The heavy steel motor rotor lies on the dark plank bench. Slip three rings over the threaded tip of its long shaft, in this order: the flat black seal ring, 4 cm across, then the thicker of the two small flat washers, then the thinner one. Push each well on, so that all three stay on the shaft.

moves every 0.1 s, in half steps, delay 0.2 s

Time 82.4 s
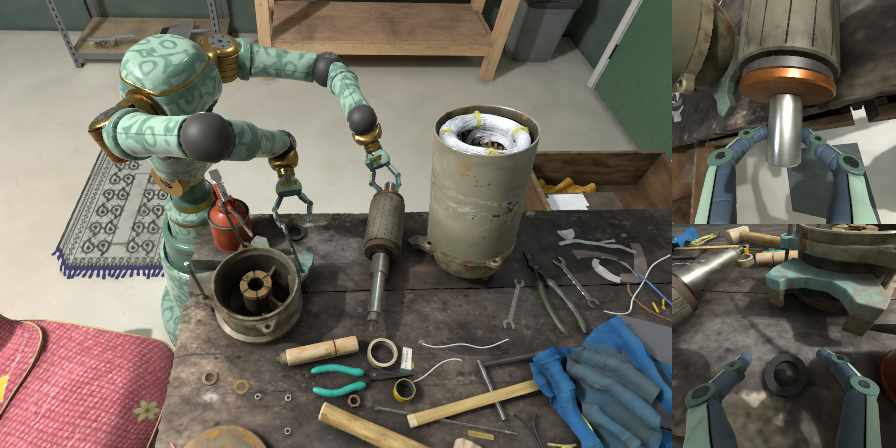C550 R485681399520550416403500476051t500469596i500531597e450620393 L539681424540571442419557514021t500517597i500485597e500656508

L518496511500510497500i500527484
L521496511500512497500
L522496512500512500500
L524496514500512500500
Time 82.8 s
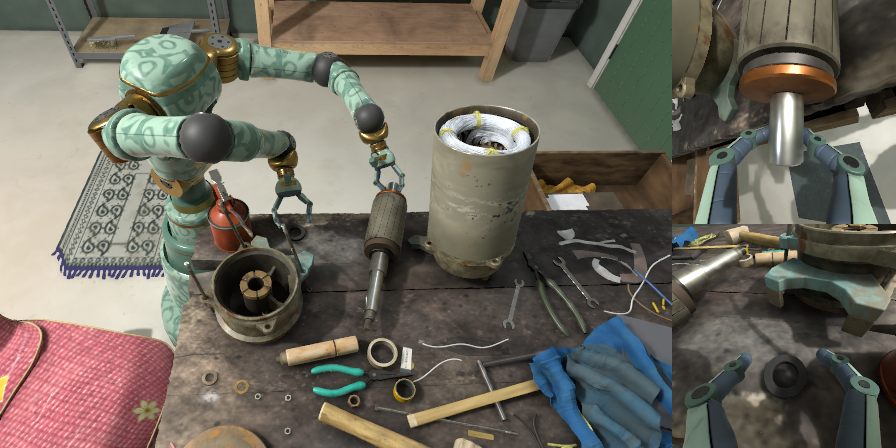C550 R485681399520550416403500476051t500469596i500531597e450620393 L541681424536571439420557520020t500517596i500486596e500656508

L524496514500512500500
L524496514499512499500
L523496516500510497500
L522496515501510499500
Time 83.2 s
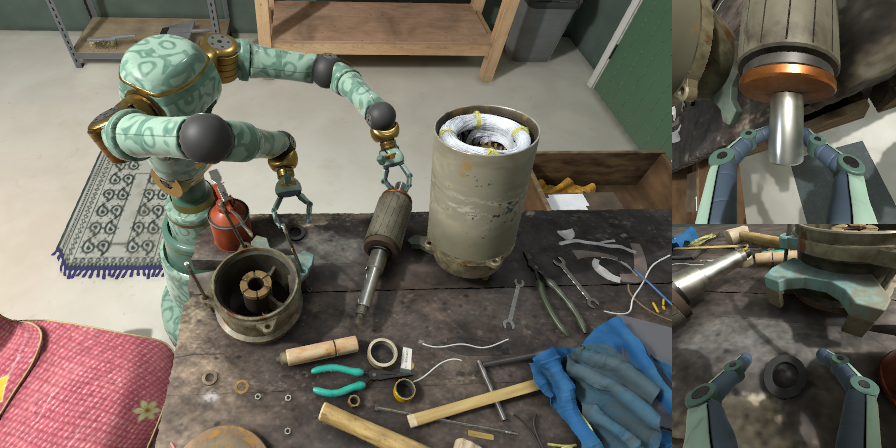C550 R485681399520550416403500476051t500469596i500531597e450620393 L545681425530571436422557527020t500517596i500486596e500656507

L519496515500508500500
L514496515499504499500
hold
L505496512501500499500
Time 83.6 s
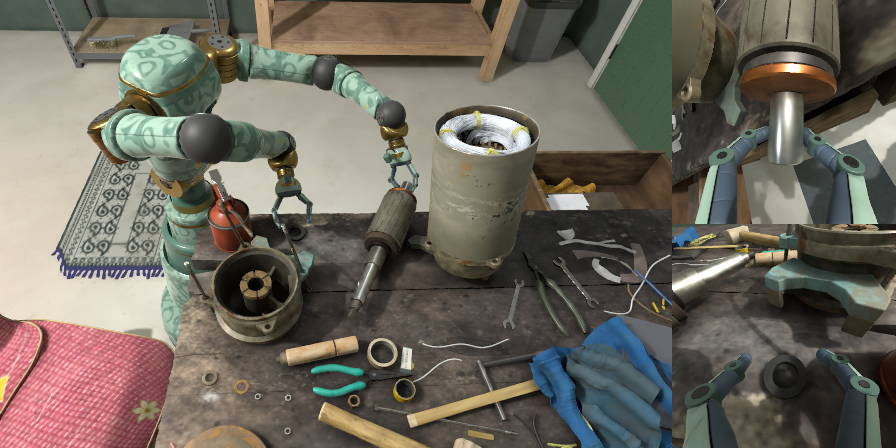C550 R485681399520550416403500476051t500469596i500531597e450620394 L549681425524571434425557533020t500517596i500486596e501656505

hold
hold
R497508503t500498500i500502500 L503496509500502500500
R497520503 L505496509
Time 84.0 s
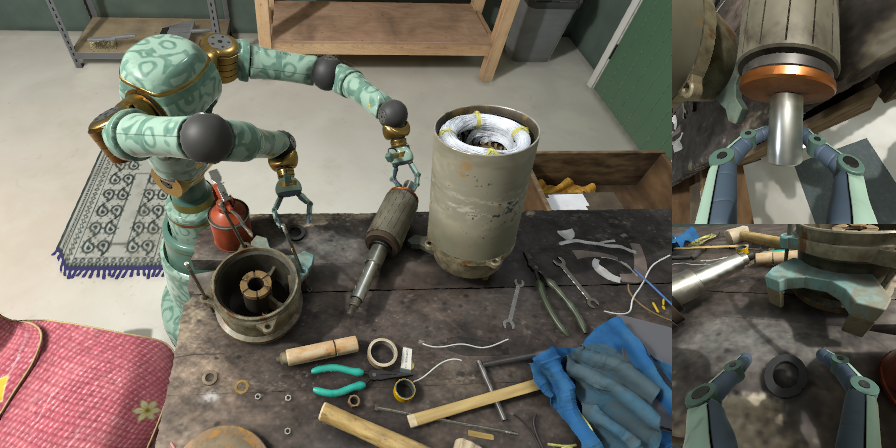C550 R485681399520550416403500476051t500469596i500531597e450620394 L550681426524571434426557534020t500516596i500486596e501656505

R499530501497500500500 L510496510499504499500
R499532501 L510496510
R500524503499500499500 L507496510500502500500
R498512504
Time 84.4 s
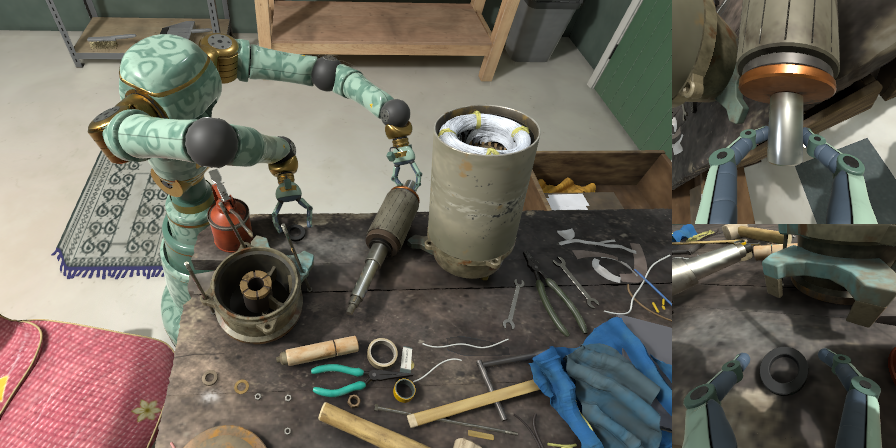C550 R485686399520549415403500476054t500467596i500532597e451623394 L551681426523570433426558536020t500516596i500486596e501656504

R497504503 L501496504
L499496501
hold
hold
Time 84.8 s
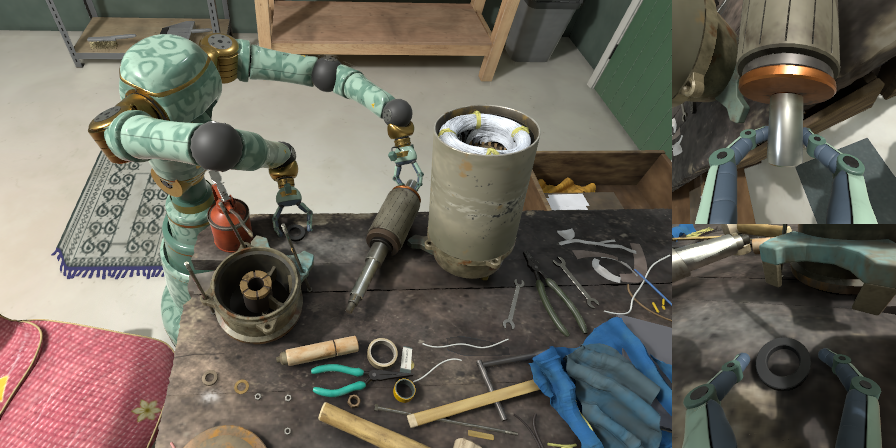C550 R485689399521549415403500476054t500467596i500532597e453626395 L551681426522571433426557536020t500516596i500486596e501656504

hold
R497502500
R497504500
R499504501
hold
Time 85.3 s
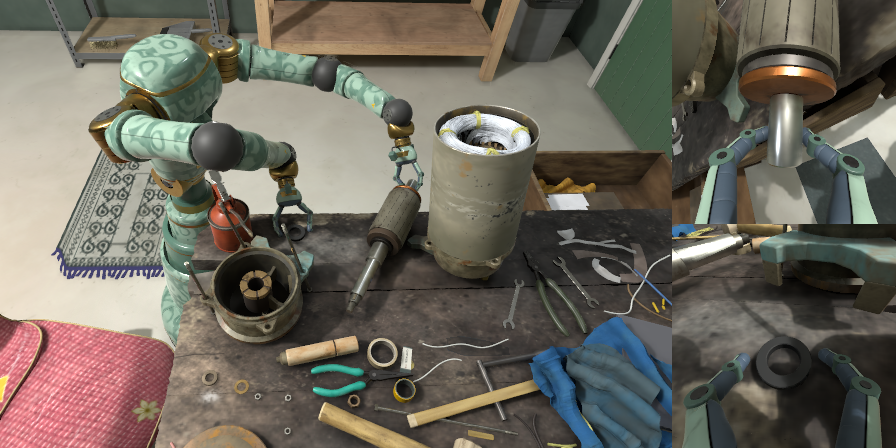C550 R485689399521549415403500476054t500467596i500532597e453626395 L551681426522571433426557536020t500516596i500486596e501656504

hold
hold
Rt500506500i500495500
hold
Rt500504500
